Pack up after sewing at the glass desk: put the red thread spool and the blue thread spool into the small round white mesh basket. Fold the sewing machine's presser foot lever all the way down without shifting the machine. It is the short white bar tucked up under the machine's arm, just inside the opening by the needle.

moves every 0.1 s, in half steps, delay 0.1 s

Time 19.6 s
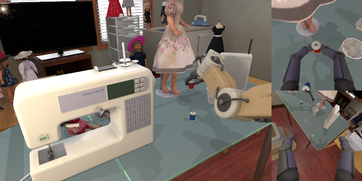C524 R729541446424558530518475595126t500426646i500574647e792516369 L572591474490572569599501513012t500514646i500485647e570567369

L602488509494520499500e543476526
L602492509493520497500
L595496506495520496500
L572496505496514498500
L551498503497510500500
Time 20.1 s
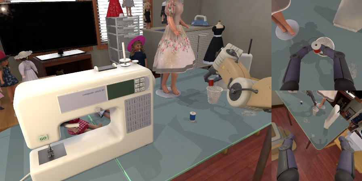C524 R729541446424558530518475595126t500426646i500574647e792516369 L598590477503575566600500496012t500514646i500486647e582562375

L524498500
L508498497
hold
hold
L500510500
L500524503
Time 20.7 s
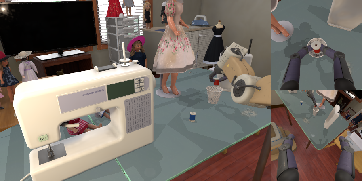C524 R729541446424558530518475595126t500426646i500574647e792516369 L603590478504576565600500494012t500514646i500486647e585560377

L499536506
L500542507
L500540507
L501530504
L500518500
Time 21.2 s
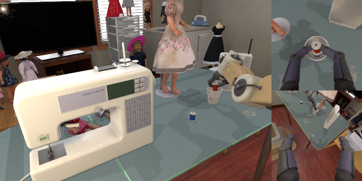C524 R729541446424558530518475595126t500426646i500574647e792516369 L604599480504576565600500494012t500514646i500486647e586560377

L500508497t500496499i500506498
L499502496t500499499i500502499
L498500497t500501500i500499500
Lt500503500i500497500
Lt500505500i500495500
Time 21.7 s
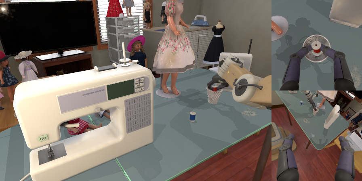C524 R729541446424558530518475595126t500426646i500574647e792516369 L604602481504576565600500494014t500515646i500485647e586560377

Lt500509500i500492500
Lt500506500i500494500
Li500497500
hold
hold
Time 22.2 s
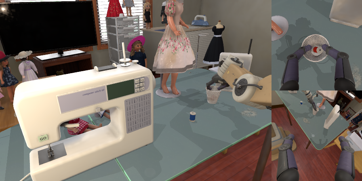C524 R729541446424558530518475595126t500426646i500574647e792516369 L604602481504576565600500494029t500523646i500477647e586560377

hold
hold
hold
hold
hold
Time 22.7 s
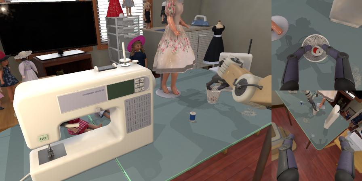C524 R729541446424558530518475595126t500426646i500574647e792516369 L604602481504576565600500494029t500523646i500477647e586560377

L501480487
L497464475
L488454455e479530481
L479452443502496499500
L482466457e499534481
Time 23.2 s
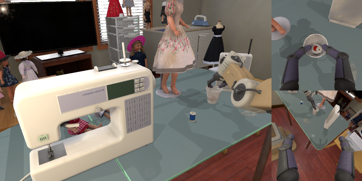C524 R729541446424558529518475595126t500426646i500574647e792516369 L603597476504575566600500494029t500523646i500477647e584564374

L490486483500498500500e517520490
Le525512494
L488500484501498502500t500510500i500490500
L464506449501492502500t500511500i500489500
L441510424503488500500
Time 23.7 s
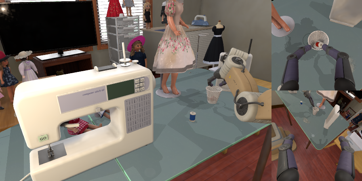C524 R730541446424558529518475595126t500426646i500574647e792516370 L600593471503575566600500496033t500525646i500476647e586571370

L435514416503486500500
L434516414503486500500
L435516416500486500500
L436516418500486500500
L434516414501484502500
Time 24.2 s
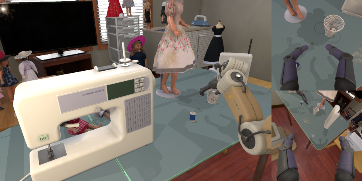C524 R729540446424558530518475595126t500426646i500574647e792516370 L584597451496573568600500507051t500534646i500466647e585587354

L435516416503484500500
L438514419503484500500
L447512432503486500500
L457508447501488502500
L472504464
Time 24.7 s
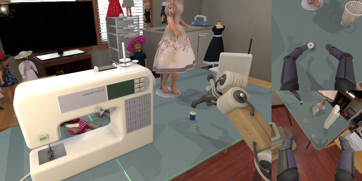C524 R729541446424558529518475595126t500426646i500574647e792516370 L569601431487572568598499520051t500534646i500466647e591596339

L484500482
L495500493
hold
hold
hold
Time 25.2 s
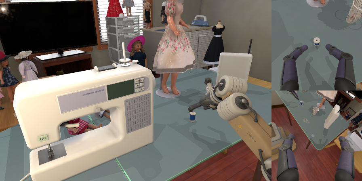C524 R729541446424558530518475595126t500426646i500574647e792516370 L565602427484572568597500523051t500534646i500466647e592597336

L497508507t500495500i500505500
L496522518
L492538527t500495500i500506500
L492546533t500496499i500505499
L491544529t500493498i500510497
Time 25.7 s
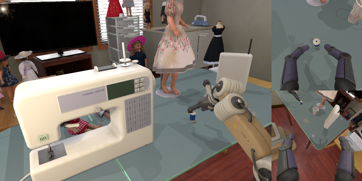C524 R729541446424558530518475595126t500426646i500574647e792516370 L564607430484572568597500523042t500529646i500471647e584597334

L493534525502500499500t500495500i500505500
L496522515t500496501i500504501
L499510508t500497501i500502501
L497504502t500495500i500504500
L498502501t500495500i500505500
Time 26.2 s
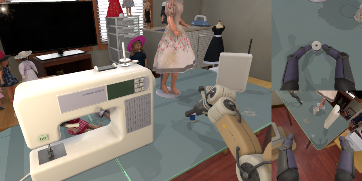C524 R729541446424558530518475595126t500426646i500574647e792516370 L563615436484572568597500523028t500522646i500478647e574596333

Lt500495500i500505500
L500498500t500495500i500505500
Lt500495500i500505500
L499498498t500495500i500505500
L499500498t500499499i500502499
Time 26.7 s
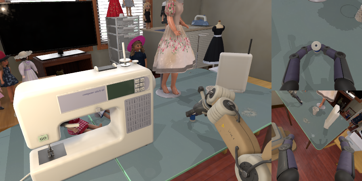C524 R729541446424558530518475595126t500426646i500574647e792516370 L563615437484572568597500523015t500515646i500484647e574595334

Lt500496498i500507497
Lt500493497i500512495
Lt500490496i500514494
L499494498
L499478496t500494498i500509497
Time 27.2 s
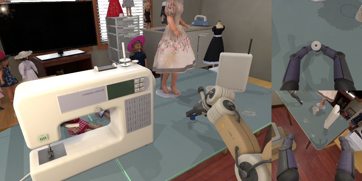C524 R729541446424558530518475595126t500426646i500574647e792516370 L563616437484572568597500523012t500514646i500486646e574595334

L503460493t500496499i500507498
L510436497
L521420509500502500500
L536420531500506500500t500495498i500508497
L551432547500512500500i500507497
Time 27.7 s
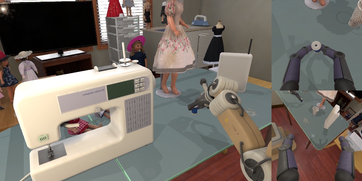C524 R729541446424558530518475595126t500426646i500574647e792516370 L565604437485572568597500522012t500514646i500485647e581595340

L558448562500514500500
L563458568500514500500
L565468571500514500500i500508497
L565474571500514500500t500494498i500510497
L568480575500514500500t500493497i500512496
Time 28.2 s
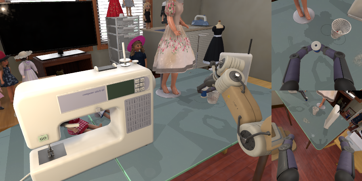C524 R729541446424558530518475595126t500426646i500574647e792516370 L580592453492572569599500511012t500514646i500485646e584585357

L567486573502516499500t500492496i500513495
L565492571502516499500t500490496i500514494e507442551
L562496566502516499500t500490496i500516494e508438549
L547498552502512499500
L535498536502508499500
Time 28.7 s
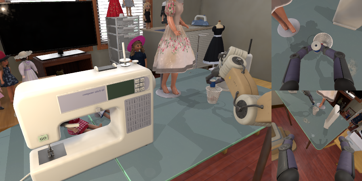C524 R729541446424558530518475595126t500426646i500574647e792516369 L598589473501573569600500498011t500513645i500486646e586571370

L518498519502504499500
hold
Lt500493498i500511496
Lt500496499i500507498
hold
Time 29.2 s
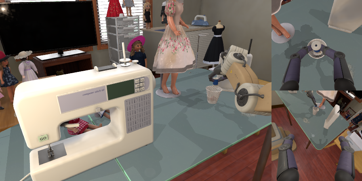C524 R729541446424558530518475595126t500426646i500574647e792516369 L603589478504572569600500494011t500513646i500486646e587565374

Lt500495498
L499504498i500507497
L500518500498500501500
L501530504496502501500
L500538507494502499500
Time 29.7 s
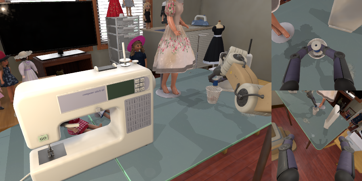C524 R729541446424558530518475595126t500426646i500574647e792516369 L603592478504572569600500494012t500514646i500485647e587565374

L500540507494500499500e499478513
L499536506e496478512
L498524504498500501500i500508497e500482510
L500512500i500507497
L500504497t500498499i500504499
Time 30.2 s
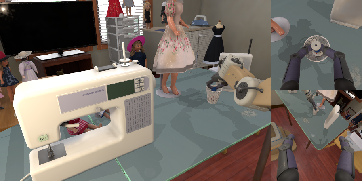C524 R729541446424558530518475595126t500426646i500574647e792516369 L603601481504575566600500494012t500514646i500485647e587561376

L499500496t500499500i500500501
Lt500502500i500498500
Lt500504500i500496500
Lt500510500i500492499
Li500493500
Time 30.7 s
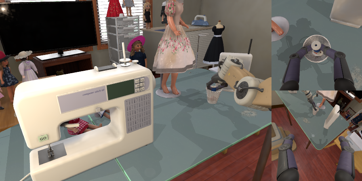C524 R729541446424558530518475595126t500426646i500574647e792516369 L603602481504575566600500494016t500516646i500483647e587562376

Lt500505500i500496500
hold
hold
hold
L500480486
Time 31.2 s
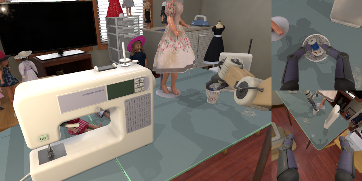C524 R729541446424558530518475595126t500426646i500574647e792516369 L603602481504575566600500494030t500524646i500477647e587562376

L496460473
L484446453500496500500
L469442436500492500500t500494500i500506500
L449456421502486499500t500498499i500503499
L433474415503482500500t500494498i500509497
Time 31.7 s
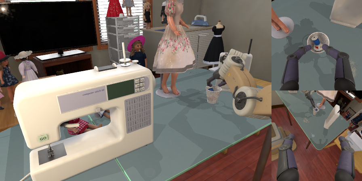C524 R729541446424558529518475595126t500426646i500574647e792516369 L600593473502575566600500496028t500522646i500478647e585569372

L424486414501480502500t500495500i500505500
L423488412501478502500t500497501i500503501
L427488415501478502500t500498501i500502501
L424488414501480502500t500498500i500501500
L423488412501480502500t500495499i500506498
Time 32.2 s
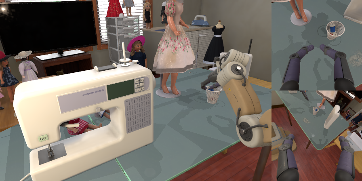C524 R729541446424558529518475595126t500426646i500574647e792516370 L582589452490573567599501513015t500516646i500485646e585584358

L424488414503478500500t500497500i500503500
L425488416501478502500t500497499i500505499
L425488416501480502500t500501500i500498501e501522463
L423486412501478502500t500496499i500504499
L426486413501478502500t500502501i500498501
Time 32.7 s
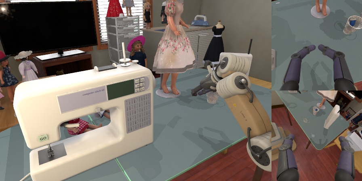C524 R729541446424558529518475595126t500426646i500574647e792516370 L562586430478572566595501530006t500512645i500489646e589592348

L423488412501478502500t500498500i500504499
L424488414503480500500t500502501i500498501
L421486414503478500500
L423486415501478502500
L418488416502478503500
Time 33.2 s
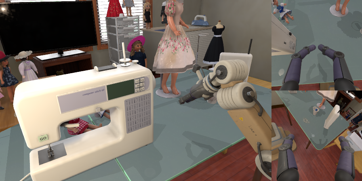C524 R729541446424558530518475595126t500426646i500574647e792516370 L543583409467570563588500547007t500512646i500489646e591595342

L418488419502478503500e486500498
L416488420501476502500
L413486422503476500500
L412486428504476502500
L407486428505476504500
